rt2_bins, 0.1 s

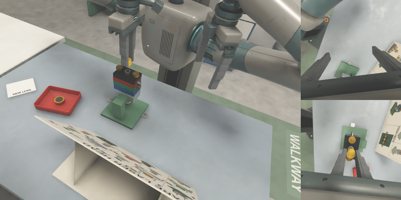R 421 97 1104, 0 0 -100, 96 29 0, 25. L 280 317 1117, 0 0 -100, 62 78 0, 128. Camera 791 497 1495, -54 -41 -73, -68 73 9

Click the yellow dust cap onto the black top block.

0 128 128 121 128 128 128 255 128 128 128 128 128 128 0
